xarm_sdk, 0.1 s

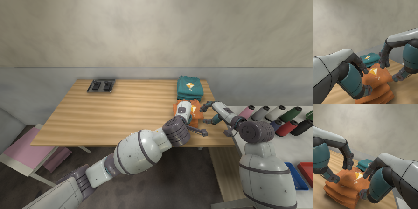R 601 -268 125, 36 34 -87, 91 7 41, 38, tips 21 29 153, 30 87 155, 5 88 154. L 600 -173 130, 37 -34 -87, -91 5 -40, 38, tips 21 -29 153, 30 -87 154, 6 -87 155. Base. Head 0 48. Camera 190 0 672, 67 0 -74, 0 -100 0
right.set_servo_cartesian([600.6, -267.8, 124.8, 155.0, -16.3, 102.1])
right.set_gripper_position(272)
right.move_thumb(20.8, 28.9, 153.4)
right.move_index(30.1, 87.3, 154.9)
right.move_middle(5.4, 87.5, 154.3)
left.set_servo_cartesian([600.0, -173.0, 130.0, -155.0, -16.9, -100.9])
left.set_gripper_position(273)
left.move_thumb(20.9, -28.6, 152.8)
left.move_index(29.7, -87.1, 154.1)
left.move_middle(5.7, -87.1, 154.5)
base.move(0.0, 0.0, 0.0)
head.move(0.0, 48.0)

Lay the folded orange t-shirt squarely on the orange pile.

right.set_servo_cartesian([597.6, -269.1, 116.1, 146.9, -14.4, 103.6])
right.set_gripper_position(271)
right.move_thumb(21.0, 29.3, 153.3)
right.move_index(30.1, 86.8, 154.9)
right.move_middle(5.5, 87.1, 154.3)
left.set_servo_cartesian([599.6, -173.1, 123.4, -146.8, -15.2, -103.4])
left.set_gripper_position(274)
left.move_thumb(21.0, -28.4, 152.8)
left.move_index(29.7, -87.2, 154.1)
left.move_middle(5.7, -87.2, 154.5)
base.move(-0.1, 0.0, 0.0)
